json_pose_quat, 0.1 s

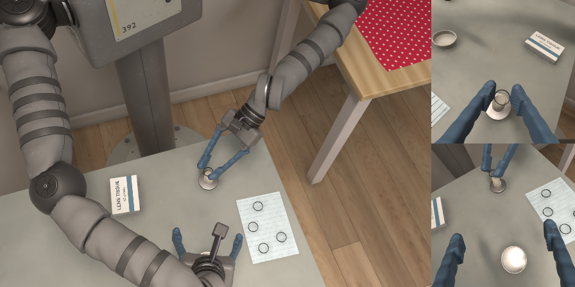R 565 -146 928, -53 37 -76, 63 78 -5, 124. L 406 -33 874, 10 -76 -64, -99 -14 1, 24. Camera 775 -301 1877, -37 29 -88, 57 82 3
{"right": {"position": [0.565, -0.146, 0.928], "rotation": [0.331, -0.322, -0.882, -0.090], "gripper": 0.124}, "left": {"position": [0.406, -0.033, 0.874], "rotation": [0.280, 0.685, -0.594, 0.317], "gripper": 0.024}}

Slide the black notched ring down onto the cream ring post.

{"left": {"position": [0.406, -0.033, 0.873], "rotation": [0.279, 0.685, -0.594, 0.317], "gripper": 0.015}}
